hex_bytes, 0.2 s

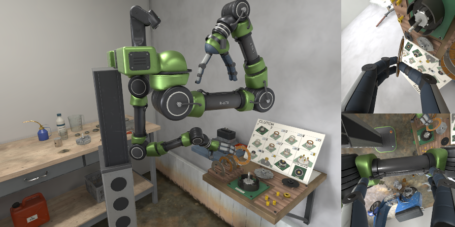R 164 89 778, 0 100 0, 93 0 35, 126, tips 0 -75 146, 12 74 147, -12 74 147. L 333 540 1081, 94 28 -20, -3 65 76, 0, tips 0 7 143, 12 -7 146, -12 -7 146. Base. Camera 1576, -1 27 96, 100 4 0

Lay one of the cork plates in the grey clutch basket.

7FC8018018008008000008008008008008008008008008008557D585378D6EB698FFF800800800800800800800800800800800800
